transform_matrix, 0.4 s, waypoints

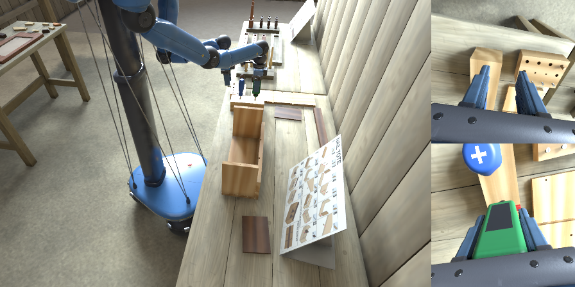R 490 213 156, 0 0 -100, -2 100 0, 46. L 328 242 159, 12 1 -99, -1 100 1, 40. Base. Camera 502 -1117 993, -13 71 -69, 98 17 -1
right matrix: -1.000 -0.020 -0.001 0.490 -0.020 1.000 -0.004 0.213 0.001 -0.004 -1.000 0.156; gripper: 0.046
left matrix: -0.993 -0.006 0.121 0.328 -0.005 1.000 0.011 0.242 -0.121 0.010 -0.993 0.159; gripper: 0.040
base: 0.000 0.000 0.000

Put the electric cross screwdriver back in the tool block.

right matrix: -1.000 -0.020 -0.001 0.491 -0.020 1.000 -0.002 0.213 0.001 -0.002 -1.000 0.156; gripper: 0.080
